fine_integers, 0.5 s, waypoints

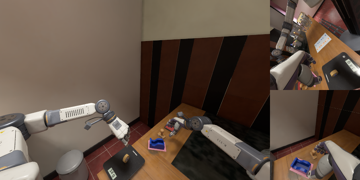R 685 115 171, -20 47 -86, 92 39 0, 74, tips 15 2 124, 21 92 126, 4 91 125, -13 92 121, -27 89 109. L 425 307 208, 25 -5 -97, 20 98 0, 30, tips 15 -16 125, 15 -78 126, 7 -44 74, -10 -41 66, -21 -39 59. Base. Camera 129 48 679, 79 48 -39, 52 -85 0
68546,11485,17130,-14668,-22273,-4031,7405,1497,220,12430,2121,9151,12566,389,9099,12549,-1291,9210,12119,-2675,8941,10901,42497,30676,20823,2834,28695,-368,2973,1502,-1598,12465,1528,-7759,12560,652,-4382,7442,-996,-4052,6575,-2105,-3937,5930,0,0,0

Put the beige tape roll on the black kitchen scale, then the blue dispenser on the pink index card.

done
